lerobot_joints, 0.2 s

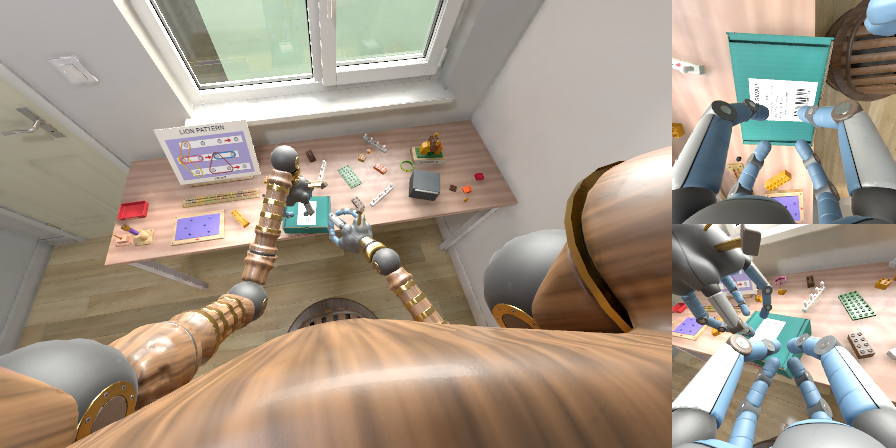R joints -22 -37 4 125 13 -24 140, 488 -104 904, 83 36 -44, -17 -58 -80, 22, tips 0 -21 179, 20 0 179, 0 21 179, -21 0 179. L joints -9 14 -16 99 4 -113 62, 584 29 881, 0 0 -100, -81 -58 0, 62, tips 0 40 179, 42 -1 179, 0 -42 179, -39 0 179. Torso joints 488. Base. Camera 93 -15 1711, 42 -9 -90, -22 -98 0
{"right_j1.pos": -22.0, "right_j2.pos": -36.9, "right_j3.pos": 4.2, "right_j4.pos": 124.8, "right_j5.pos": 13.0, "right_j6.pos": -24.2, "right_j7.pos": 140.4, "right_grip.pos": 11, "right_thumb_x.pos": 0.0, "right_thumb_y.pos": -20.6, "right_thumb_z.pos": 179.3, "right_index_x.pos": 20.4, "right_index_y.pos": -0.4, "right_index_z.pos": 179.2, "right_middle_x.pos": -0.3, "right_middle_y.pos": 20.6, "right_middle_z.pos": 178.5, "right_ring_x.pos": -21.2, "right_ring_y.pos": -0.3, "right_ring_z.pos": 178.8, "left_j1.pos": -9.4, "left_j2.pos": 14.4, "left_j3.pos": -16.1, "left_j4.pos": 99.0, "left_j5.pos": 4.1, "left_j6.pos": -112.7, "left_j7.pos": 62.4, "left_grip.pos": 32, "left_thumb_x.pos": 0.0, "left_thumb_y.pos": 40.1, "left_thumb_z.pos": 179.0, "left_index_x.pos": 41.8, "left_index_y.pos": -0.6, "left_index_z.pos": 179.0, "left_middle_x.pos": 0.4, "left_middle_y.pos": -41.7, "left_middle_z.pos": 179.1, "left_ring_x.pos": -39.2, "left_ring_y.pos": -0.2, "left_ring_z.pos": 179.0, "t1.pos": 488.3, "forward.pos": 0.0, "left.pos": 0.0, "turn_left.pos": 0.0}

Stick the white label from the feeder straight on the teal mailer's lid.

{"right_j1.pos": -22.0, "right_j2.pos": -36.9, "right_j3.pos": 4.2, "right_j4.pos": 124.8, "right_j5.pos": 13.0, "right_j6.pos": -24.1, "right_j7.pos": 140.4, "right_grip.pos": 11, "right_thumb_x.pos": 0.0, "right_thumb_y.pos": -20.4, "right_thumb_z.pos": 179.2, "right_index_x.pos": 20.8, "right_index_y.pos": -0.3, "right_index_z.pos": 178.5, "right_middle_x.pos": 0.0, "right_middle_y.pos": 21.1, "right_middle_z.pos": 179.1, "right_ring_x.pos": -21.0, "right_ring_y.pos": -0.5, "right_ring_z.pos": 178.9, "left_j1.pos": -8.6, "left_j2.pos": 15.6, "left_j3.pos": -15.8, "left_j4.pos": 98.9, "left_j5.pos": 4.3, "left_j6.pos": -113.7, "left_j7.pos": 60.8, "left_grip.pos": 31, "left_thumb_x.pos": 0.0, "left_thumb_y.pos": 40.0, "left_thumb_z.pos": 179.0, "left_index_x.pos": 39.9, "left_index_y.pos": 0.3, "left_index_z.pos": 178.9, "left_middle_x.pos": -0.2, "left_middle_y.pos": -39.8, "left_middle_z.pos": 179.0, "left_ring_x.pos": -39.6, "left_ring_y.pos": -0.2, "left_ring_z.pos": 179.0, "t1.pos": 488.4, "forward.pos": 0.0, "left.pos": 0.0, "turn_left.pos": 0.0}
